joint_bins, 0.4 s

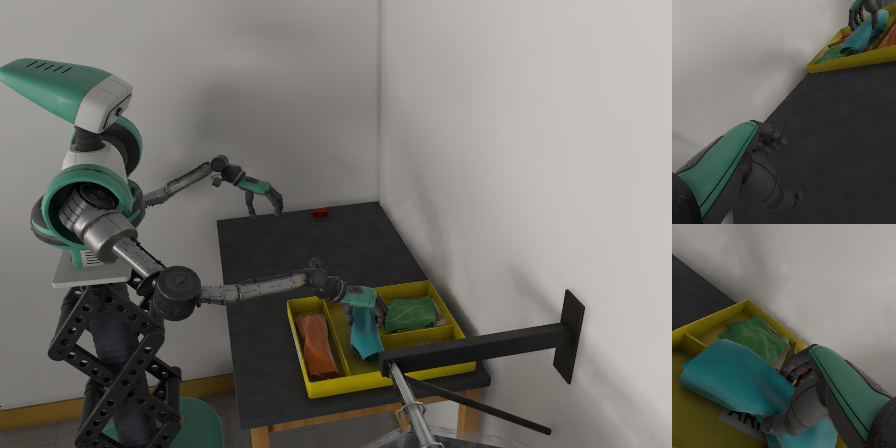R joints 52 44 -58 69 38 -35 34, 665 -307 68, 24 1 -97, 97 1 24, 52, tips 17 -1 124, 21 68 126, 4 66 126, -13 63 123, -27 62 109. L joints -3 26 11 120 45 -67 -17, 462 271 122, 22 -9 -97, -90 37 -23, 66, tips 15 -6 124, 21 -88 125, 4 -88 125, -12 -88 122, -27 -90 109. Torso joints 346. Base. Camera 326 -1619 1069, 17 87 -47, 98 -20 -3

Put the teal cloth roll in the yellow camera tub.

129 130 127 132 136 119 124 101 128 128 128 128 128 128 128 128 128 128 128 128 128 128 128 128 128 128 128 128 128 128 177 128 128 128 128 128 128 128 128 128 128 128 128 128 128 128 128 128 128 128
